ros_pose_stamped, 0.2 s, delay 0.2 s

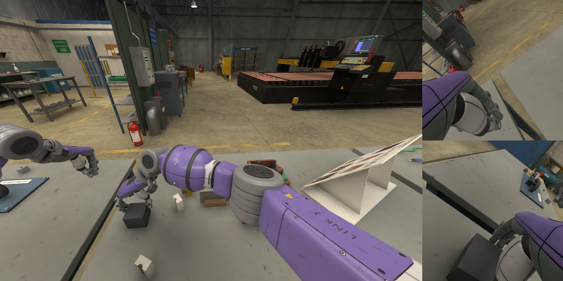R 493 230 62, 0 0 -100, -1 100 0, 69, tips 15 5 124, 23 89 125, 6 89 125, -10 40 66. L 560 380 169, 0 0 -100, -100 4 0, 0, tips 15 -44 124, 24 -53 126, 6 -51 125, -10 -41 60. Base. Head -5 31. Camera 163 -7 521, 86 -7 -51, -8 -100 0
right_pose: {position: {x: 0.4930, y: 0.2295, z: 0.0620}, orientation: {x: -0.006, y: 1.000, z: 0.000, w: 0.001}}
right_gripper: {position: 0.0689}
right_thumb: {thumb_x: 0.0150, thumb_y: 0.0051, thumb_z: 0.1242}
right_index: {index_x: 0.0233, index_y: 0.0890, index_z: 0.1253}
right_middle: {middle_x: 0.0060, middle_y: 0.0889, middle_z: 0.1249}
right_ring: {ring_x: -0.0102, ring_y: 0.0404, ring_z: 0.0660}
left_pose: {position: {x: 0.5599, y: 0.3803, z: 0.1692}, orientation: {x: 0.694, y: -0.720, z: -0.003, w: 0.000}}
left_gripper: {position: 0.0000}
left_thumb: {thumb_x: 0.0155, thumb_y: -0.0438, thumb_z: 0.1243}
left_index: {index_x: 0.0236, index_y: -0.0530, index_z: 0.1256}
left_middle: {middle_x: 0.0059, middle_y: -0.0511, middle_z: 0.1251}
left_ring: {ring_x: -0.0099, ring_y: -0.0415, ring_z: 0.0601}
base: {forward: 0.0000, left: 0.0000, turn_left: 0.000}
head: {pan: -0.083, tilt: 0.539}

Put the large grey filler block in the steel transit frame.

right_pose: {position: {x: 0.4931, y: 0.2294, z: 0.0620}, orientation: {x: -0.006, y: 1.000, z: 0.000, w: 0.001}}
right_gripper: {position: 0.0449}
right_thumb: {thumb_x: 0.0165, thumb_y: 0.0354, thumb_z: 0.1202}
right_index: {index_x: 0.0229, index_y: 0.0729, index_z: 0.1248}
right_middle: {middle_x: 0.0060, middle_y: 0.0733, middle_z: 0.1230}
right_ring: {ring_x: -0.0102, ring_y: 0.0404, ring_z: 0.0630}
left_thumb: {thumb_x: 0.0156, thumb_y: -0.0471, thumb_z: 0.1231}
left_index: {index_x: 0.0232, index_y: -0.0512, index_z: 0.1247}
left_middle: {middle_x: 0.0057, middle_y: -0.0490, middle_z: 0.1242}
left_ring: {ring_x: -0.0099, ring_y: -0.0416, ring_z: 0.0601}
